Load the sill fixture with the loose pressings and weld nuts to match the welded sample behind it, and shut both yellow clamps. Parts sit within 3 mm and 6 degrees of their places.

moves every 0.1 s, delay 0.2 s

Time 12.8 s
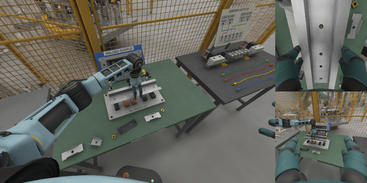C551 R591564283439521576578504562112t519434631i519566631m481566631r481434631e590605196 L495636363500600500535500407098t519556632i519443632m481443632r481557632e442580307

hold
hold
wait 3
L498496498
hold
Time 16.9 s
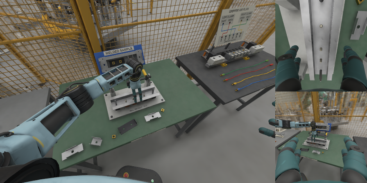C551 R591564283439521576578504562112t519434631i519566631m481566631r481434631e591605197 L494642363499600500536500407112t519566632i519434631m481434631r481566631e443582306

L485456497506490498500t500490499i500512500m500512500r500489500
L472449495509486497500t500491499i500511499m500511499r500490499
L453454492512483496500t500490500i500511500m500511500r500489500
L437466490514481495500t500489500i500512500m500511500r500489500e428505479
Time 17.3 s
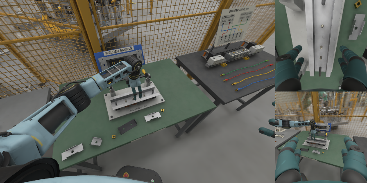C551 R591564283439521576578504562112t519434631i519566631m481566631r481434631e590605197 L492633363500600504542504409092t519554631i519446631m481446631r481554632e434580307

L426483488515479494500t500488500i500512500m500512500r500489500
L421497487515478494500t500489500i500512500m500512500r500489500
L419508487514477495500t500489500i500512500m500512500r500489500
L420513487513477496500t500488500i500512500m500512500r500489500
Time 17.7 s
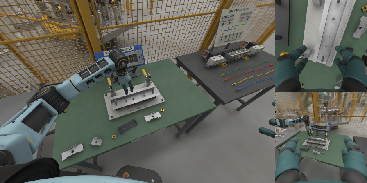C551 R591564283439521576578504562112t519434631i519566631m481566631r481434631e591605197 L477623361504598518557513419069t519542631i519457631m481457631r481544631e417582302

L420516488511477497500t500488500i500512500m500512500r500488500
L421517488508477497500t500495500i500505500m500505500r500489500
L421517489505476498500t500496500i500505500m500505500r500494500
L422516489503475498500t500497499i500503499m500503499r500497499
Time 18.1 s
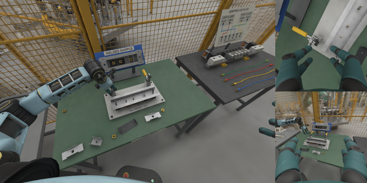C551 R591564284439521576578504562112t519434631i519566631m481566631r481434631e591605197 L449627358502594535579520442038t519527631i519472631m481472631r481530632e391579283

L422516489501475498500t500492498i500510498m500510498r500492498
L422516489499475498500t500499500i500502500m500502500r500498500
L422516489497476497500
L421516490496476496500
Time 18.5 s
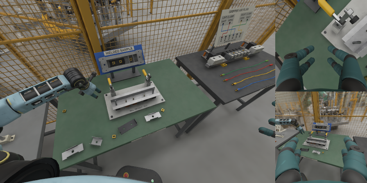C551 R591564284439521576578504562112t519434631i519566631m481566631r481434631e591605197 L424633355495593538592519465027t519521630i519478630m481478630r481523631e381571272

L421516490496477495500
L421518489496478494500r500501500
L423522489497479493500
L425526490499480492500
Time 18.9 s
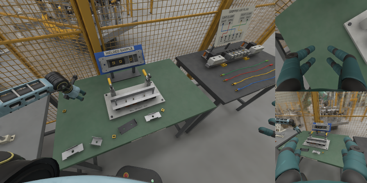C551 R591564284439521576578504562112t519434631i519566631m481566631r481434631e591605197 L399639352490594532599514490031t519524631i519477631m481476631r481523631e377563266

L433533491500482492500
L443539492501484492500
L462540494502488495500
L478537496502492497500
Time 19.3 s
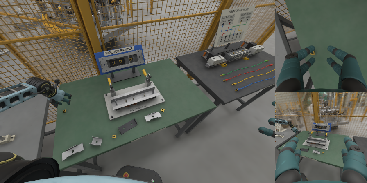C551 R591564284439521576578503562112t519434631i519566631m481566631r481434631e591605197 L379646349492596528600505508031t519524631i519477631m481476631r481524631e376562265

L491525497501495499500
L498514498
hold
L501502499
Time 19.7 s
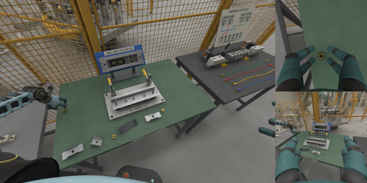C551 R591564284439521576578503562112t519434631i519566631m481566631r481434631e592605197 L369658348495596528598500520031t519524631i519477631m481476631r481524631e378568266

hold
hold
hold
hold
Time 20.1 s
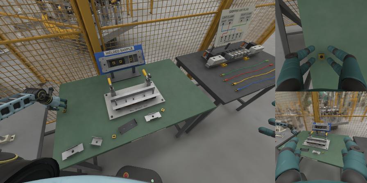C551 R591564284439521576578503562112t519434631i519566631m481566631r481434631e591605197 L369660348494596528598500521031t519524631i519477631m481476631r481524631e378569266

hold
hold
L502499500
hold
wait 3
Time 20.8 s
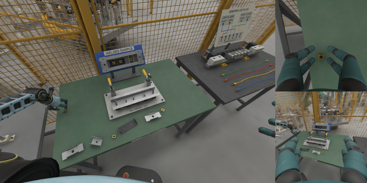C551 R591564284439521576578503562112t519434631i519566631m481566631r481434631e591605197 L369660348494596528598500521031t519524631i519477631m481476631r481524631e379569266

L501507499501500500500
L501515499
L501520500
L501520500
L501514500
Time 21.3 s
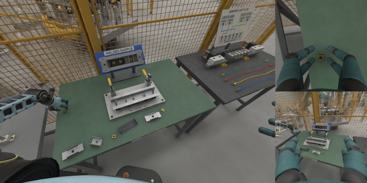C551 R591564284439521576578503562112t519434631i519566631m481566631r481434631e591605197 L369662348494596529598500521031t519524631i519477631m481476631r481524631e379570267

hold
hold
hold
hold
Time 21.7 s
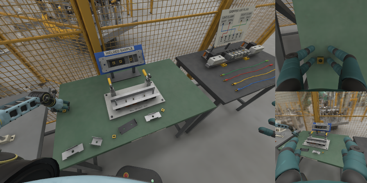C551 R591564284439521576578503562112t519434631i519566631m481566631r481434631e591605197 L369667349494596529598500520031t519524631i519477631m481476631r481524631e380574268

Lt500495500i500505500m500505500r500495500
hold
Lt500494500i500505500r500495500
Lt500494500i500505500m500505500r500495500
Lt500495500i500505500m500505500r500495500
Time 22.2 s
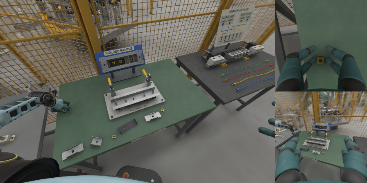C551 R591564284439521576578503562112t519434631i519566631m481566631r481434631e591605197 L369667349494596529598500521024t519520631i519480631m481479631r481521631e380574268

Lm500505500r500495500
Lt500499500i500501500m500503500r500498500
Lt500496498i500506498m500506498r500494498
L501500499t500492497i500511496m500511496r500489496
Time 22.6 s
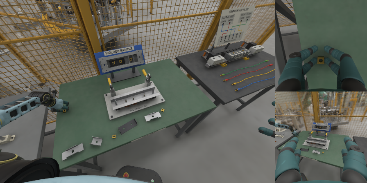C551 R591564284439521576578503562112t519434631i519566631m481566631r481434631e591605197 L369666349494596529598500521013t519514631i519485631m481483631r481516631e380574268

L505490498500501500500t500501500i500501500m500504500r500497500
L512481496501503500500t500503501
L529477491501508502500m500504500
L549481485502512504500r500497500
L565487480502516507500m500505499r500496499
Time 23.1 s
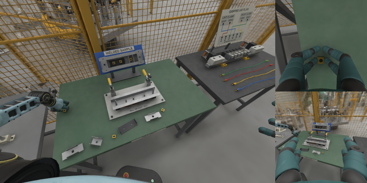C551 R591564284439521576578503562112t519434631i519566631m481566631r481434631e592604197 L372664348494595529598500519009t519513631i519488630m481484632r481516632e379570266

L574491478502519509500
L578493477501520509500m500505499r500495498
L579494477501522509500r500494498
L579494477500523508500
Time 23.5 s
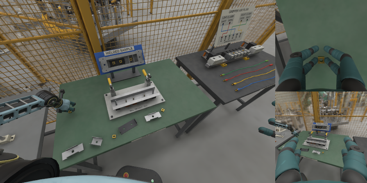C551 R591564284439521576578503562112t519434631i519566631m481566631r481434631e591605197 L388660343492594532600507505011t519514631i519487631m481484632r481516632e377565264

L578494477500524507500m500506498r500494498
L578493477499524504500
L577493477498525502500r500493498
L577493477497526499500m500507497
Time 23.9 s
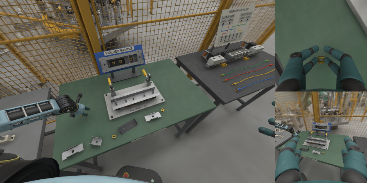C551 R591564284439521576578503562112t519434631i519566631m481566631r481434631e591605197 L412658336491593534597516480011t519514631i519487631m481484632r481516632e378568264

L576494476496528497500
L576494476496528495500r500492497
L576493476495528493500
L576494476494528492500m500507497
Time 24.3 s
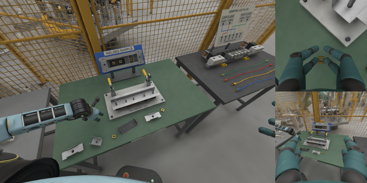C551 R591564284439521576578504562112t519434631i519566631m481566631r481434631e591605197 L440656328502594533585516450011t519514631i519487631m481485631r481516632e382578268

L575493477493527492500m500508497r500491497
L572496477493525493500
L566499479494522494500
L550508483496517496500m500509497
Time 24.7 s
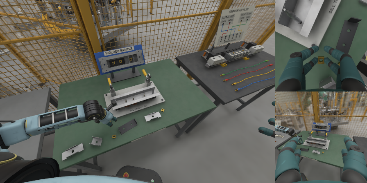C551 R591564284439521576578503562112t519434631i519566631m481566631r481434631e591605197 L461654322515596525570507429011t519514631i519487631m481485631r481515632e387585271

L533514488498511498500r500490496
L516514493500506499500
L507509496
Lm500510497
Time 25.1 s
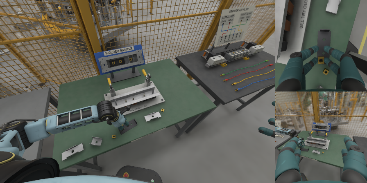C551 R591564284439521576578504562112t519434631i519566631m481566631r481434631e591604197 L480657316524596516554500416011t519514631i519487631m481485631r481515631e397595276

Lr500490496
hold
Lm500511496r500489496
hold
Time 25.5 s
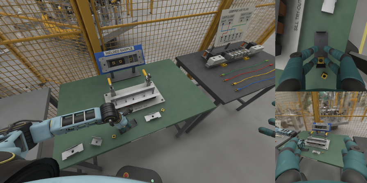C551 R591564284439521576578504562112t519434631i519566631m481566631r481434631e591605197 L481658315525596516552500415011t519514631i519487631m481484632r481515631e398595276

L499500499
Lm500512496
hold
Lr500489496
Lm500513495
Lr500488496
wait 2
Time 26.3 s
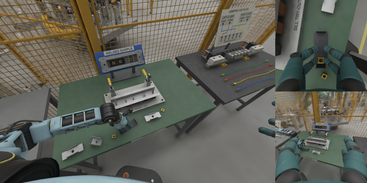C551 R591564284439521576578504562112t519434631i519566631m481566631r481434631e591605197 L481658315525596516552500415011t519514631i519487631m481485632r481515631e398595276

L498500499m500513495
hold
Lm500514495r500487495
hold
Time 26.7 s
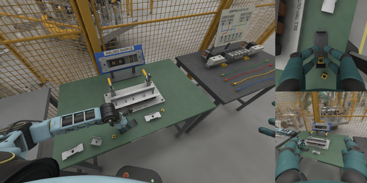C551 R591564284439521576578504562112t519434631i519566631m481566631r481434631e591605197 L481658315525596516552500415011t519514631i519487631m481485631r481515631e398595276

hold
L499501500500500499500
L499503500500501498500r500486495
L499506499m500514494
L499509499m500515494
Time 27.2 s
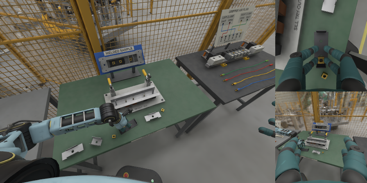C551 R591564284439521576578504562112t519434631i519566631m481566631r481434631e591605197 L481659315525595516552500415011t519514631i519487631m481485631r481515631e397595276

L499513499
L499516499r500485494
L499515499
L500513499
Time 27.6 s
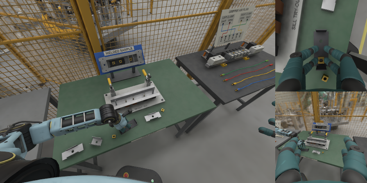C551 R591564284439521576578504562112t519434631i519566631m481566631r481434631e591605197 L480663315527595515552499414011t519514631i519487631m481485631r481515632e398596275

Lm500515494
L500504499r500484494
hold
hold
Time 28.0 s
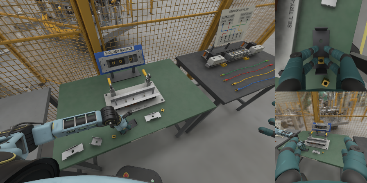C551 R591564284439521576578504562112t519434631i519566631m481566631r481434631e591605197 L481666315527595515551500414011t519514631i519487631m481485631r481515631e398597275

Lm500516493r500484493
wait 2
Lt500510500i500489500m500506495r500495495
Lm500504495r500496495
Lm500502496r500498496
Lm500501498r500499497
Lm500500499r500500499
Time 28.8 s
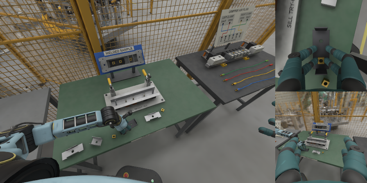C551 R591564284439521576578504562112t519434631i519566631m481566631r481434631e591605197 L481666315526595515551499414028t519522631i519479631m481485629r481516629e398597275

Lm500498500r500501500
L499497499m500497501r500502501
L499493499m500496501r500504501
L499487499m500495502r500506502
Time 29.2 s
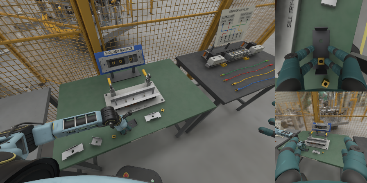C551 R591564284439521576578504562112t519434631i519566631m481566631r481434631e591604197 L481666315527595515551499414032t519524631i519476631m481483628r481517628e398597275

L499481499m500495502r500506502
L500475499m500496502r500504502
L499469499
L500465500
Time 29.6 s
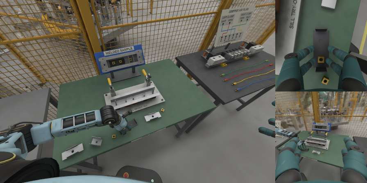C551 R591564284439521576578504562112t519434631i519566631m481566631r481434631e591605197 L480662315527595516552500414032t519524631i519476631m481478630r481522630e397595275

L500464500
L500467499
L499472499
L499479499
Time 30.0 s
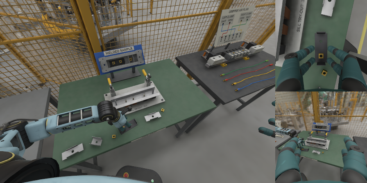C551 R591564284439521576578504562112t519434631i519566631m481566631r481434631e591605197 L480651315527595516552500414032t519524631i519476631m481476631r481524631e395592277

hold
hold
hold
hold
